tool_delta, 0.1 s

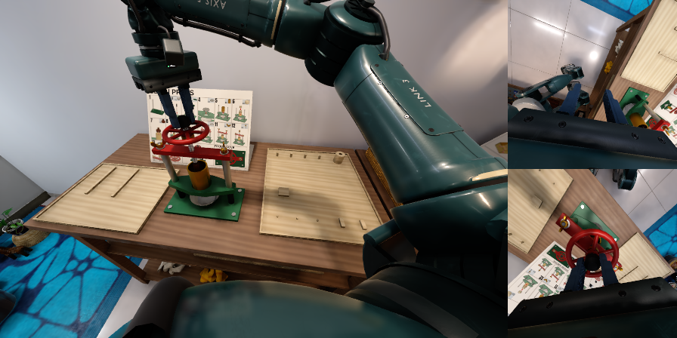R -158 169 354, 1 100 1, -67 1 -74, 27. L -368 166 78, 0 100 0, 0 0 100, 42. Base. Head -24 42. Camera 466, 0 67 74, 100 0 0

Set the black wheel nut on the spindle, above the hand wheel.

R498498503500501500474 L500501500
